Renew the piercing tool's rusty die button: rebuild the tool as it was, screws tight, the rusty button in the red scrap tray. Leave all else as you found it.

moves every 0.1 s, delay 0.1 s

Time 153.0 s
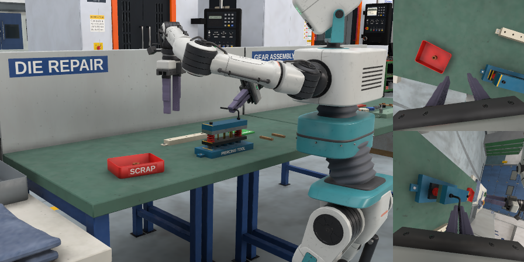C512 R535574698441550437466413463005e650538748 L479565634500600500542500591055e501516565

R498501501500504500500
R498501500500504500500
R500501499500505500500
R502501498500505500500
R504501499500504499500
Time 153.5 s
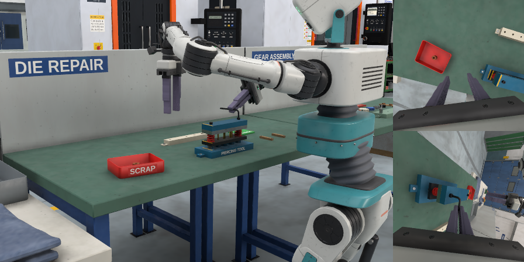C512 R535574699437550440464413465005e652537748 L479565635500600500542500591055e501516565

R504501501499503499500
R504501502499503499500
R503501503499503498500
R501501503500503498500
R501501502
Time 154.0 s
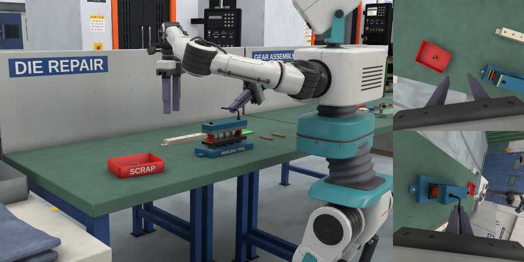C512 R535574699433549444463413467005e655536748 L479565634500600500542500591055e501516565

R501501501499500499500
R501501500499498499500
R501501499500497499500
R501501499500496499500
R501501499
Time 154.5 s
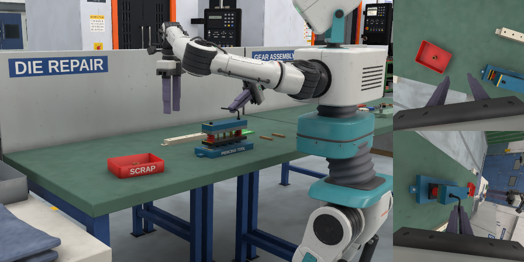C512 R535574699434550443463413467005e654537748 L479565635500600500542500591055e501516565

hold
hold
R502501502500505500500
R503501503500510500500
R505501504500512499500
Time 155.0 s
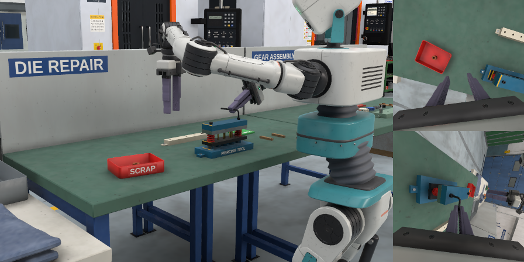C512 R535574699434549444462413468005e654536748 L479565635500600500542500591055e501516565

R505501505500512498500
R506501505500512498500
R506501505499513499500
R506502505499512498500
R506502504499511498500
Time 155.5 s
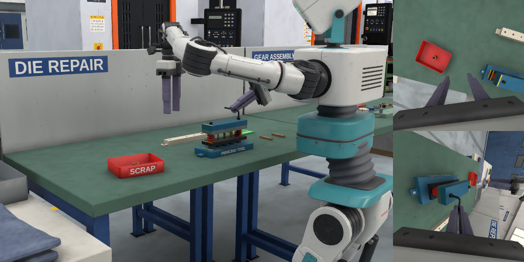C512 R537574701422549461457413476005e660528748 L479565634500600500542500591055e501516565

R507502502499512498500e505496499
R507502502499512498500
R507502502499512498500
R507501502499513498500
R506501502498509499500
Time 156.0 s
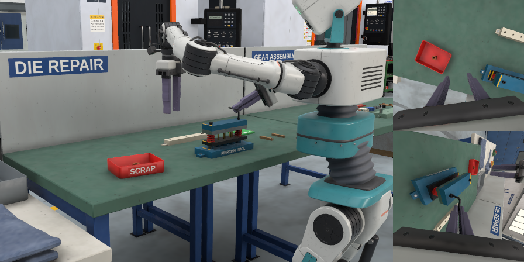C512 R539574702416549479453413486005e663528748 L479565635500600500542500591055e501516565

R505501501498504499500
hold
hold
R502501500499498499500
R500501499499495499500
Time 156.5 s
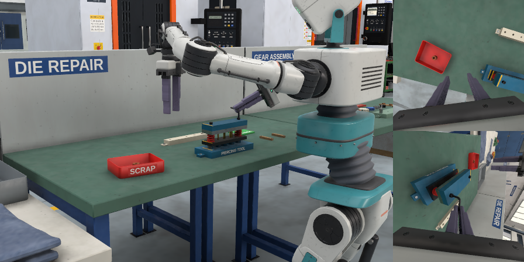C512 R539574702414549485452413491005e663532748 L479565635500600500542500591055e501516565

R500501499500494499500
R499500499500495499500
R499498499500496499500
R499496499
R499494499500498501500e498490499
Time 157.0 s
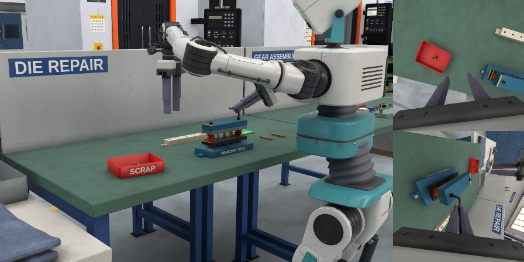C512 R539574702417550477451414487005e662528748 L479565635500600500542500591055e501516565

R499492499500497501500e499489499
R500490499499499501500e501495499
R500490500499501502500e504499500
R502499501
hold
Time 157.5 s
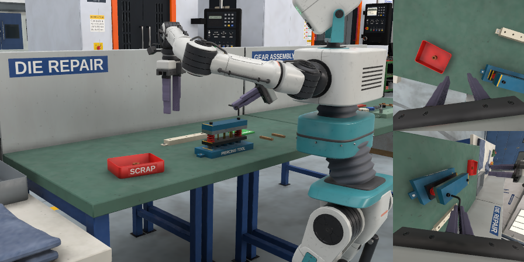C512 R538571702416550476452413486005e662524748 L479565634500600500542500591055e501516565

hold
hold
hold
hold
R500494499
R497489496
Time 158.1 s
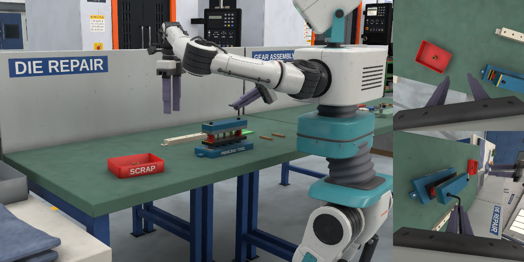C512 R538571702416550476452413486005e662525748 L479565634500600500542500591055e501516565

R485491487
R473495477500499500500e463498500
R465498470500498500500e450500496
R461498466500498500500e446503493
R461499466500498500500e448504490
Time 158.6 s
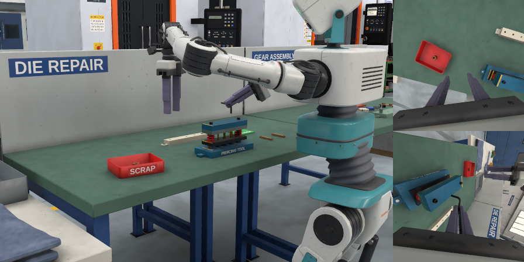C512 R528568692417550475452413485005e648523747 L479565634500600500542500591055e501516565

R463500468e452506487
R471503475499499501500e464507488
R481507484e478508492
R492510493500499500500e488510495
R498511498e496511499
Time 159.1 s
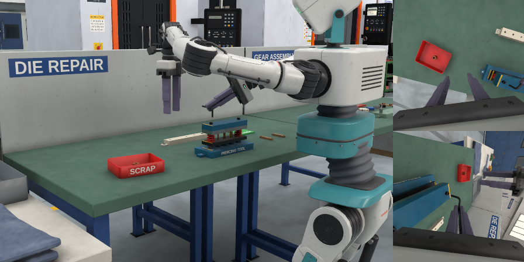C512 R510569677418550472453413484005e625526741 L479565634500600500542500591055e501516565

R500508500e500507500 Le499502501
R500505500e500504500
R500504500e500504500
R500503500e501502501
Re500501500
